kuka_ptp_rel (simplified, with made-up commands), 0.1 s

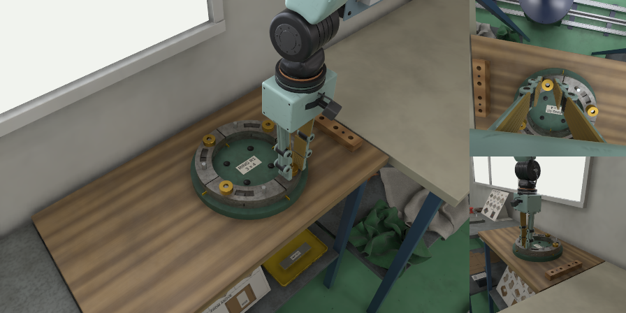R joints 83 36 126 -1 18 8, 102 -602 904, 0 0 -100, 100 0 0, 31. Torso joints 150. Base. Camera 554 -224 1585, -41 -53 -74, -76 65 -5

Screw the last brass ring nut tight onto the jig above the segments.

PTP_REL {A1 0.04, A2 0.02, A3 -0.01, A4 0.37, A5 -0.03, A6 8.76}
GRIP(0.0)
